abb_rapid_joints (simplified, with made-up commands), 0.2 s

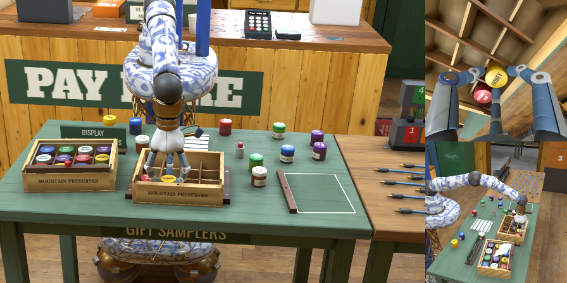R joints -6 68 5 53 -4 58 11, 680 96 58, 2 2 -100, 100 -1 2, 45, tips 0 -31 146, 27 15 146, -26 15 146. Torso joints 591. Base. Camera 1915 210 760, -90 0 -43, -2 100 4
MoveAbsJ [-6.3,68.2,4.9,52.6,-4.5,58.3,10.8], v10, fine, tool0;
g_MoveTo 44.7;
Set_thumb [0.0,-30.9,146.1];
Set_index [26.6,14.7,145.8];
Set_middle [-25.9,14.6,145.9];
Set_torso [590.5];
Set_base [0.0,0.0,0.0];

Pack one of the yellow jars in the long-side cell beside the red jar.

MoveAbsJ [-6.3,67.6,4.9,52.8,-4.4,58.6,10.8], v30, fine, tool0;
g_MoveTo 46.0;
Set_thumb [0.0,-30.2,146.0];
Set_index [27.1,15.2,145.9];
Set_middle [-26.8,15.3,146.1];
Set_base [0.0,0.1,0.0];
